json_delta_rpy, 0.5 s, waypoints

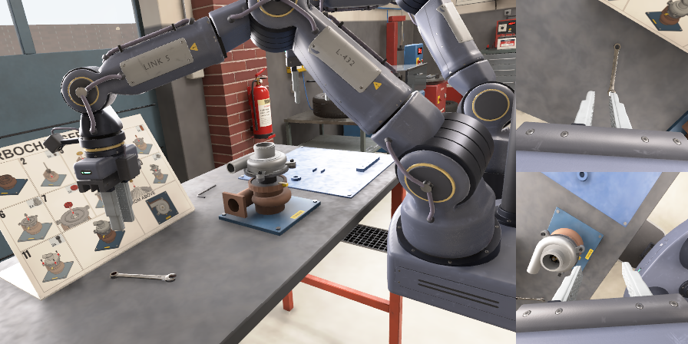R 390 13 277, 0 0 -100, -81 -59 0, 60. L 509 480 138, 0 -1 -100, 43 -90 1, 22. Base. Camera -55 775 394, 61 -73 -32, -78 -61 -10

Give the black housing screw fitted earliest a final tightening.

{"done": true}
